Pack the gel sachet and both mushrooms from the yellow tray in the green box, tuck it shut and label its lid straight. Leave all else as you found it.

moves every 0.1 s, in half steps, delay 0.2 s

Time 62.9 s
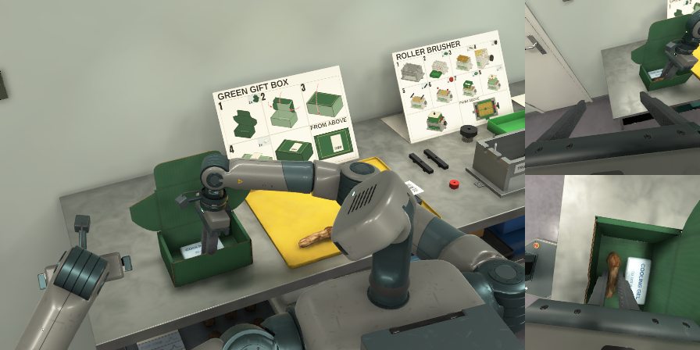C534 R448774560484598493462500593030e544717556 L399716491475564572595503530128e383731390

hold
hold
hold
hold
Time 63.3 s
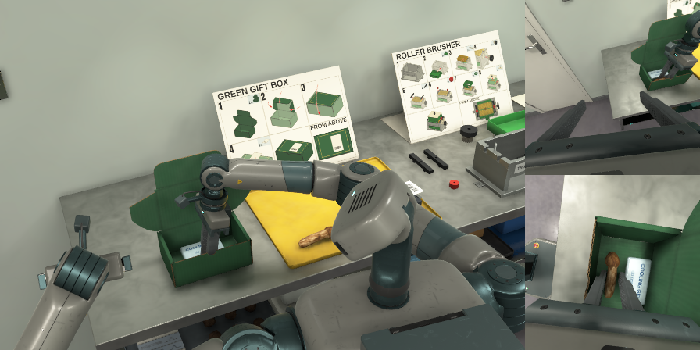C534 R448774560484598493462500593030e544717556 L399716491475564572595503530128e383731390

hold
R505484497
R508468497
R512440496
R515416494
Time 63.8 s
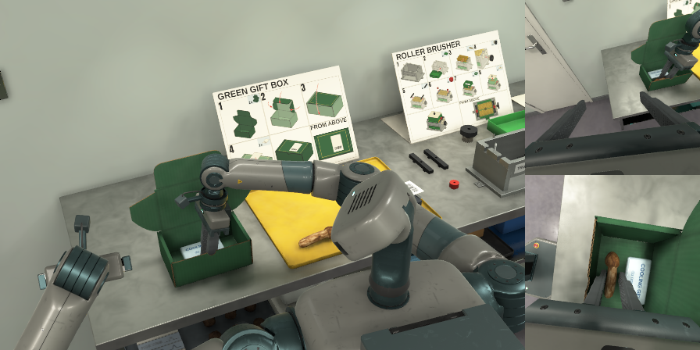C534 R448773560484598493462500593030e544716556 L399716491475564572595503530128e383731390

R518398495
R521390492502500499500
R534392493506500498500
R551398493510500498510
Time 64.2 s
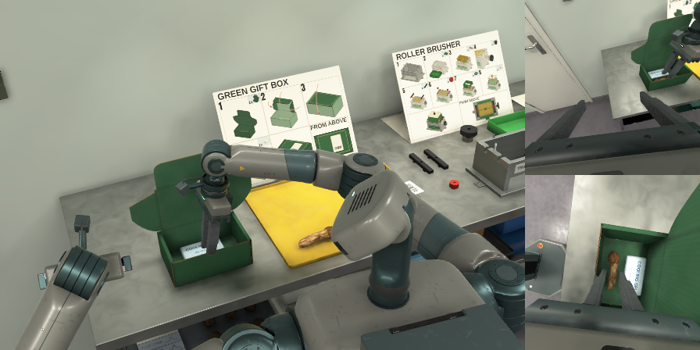C534 R451758559484598493462500593030e546707557 L399716491475564572595503530128e383731390

R579420498514500500500
R604442506516500499500
R622472518512498499500
R630496526509498499500
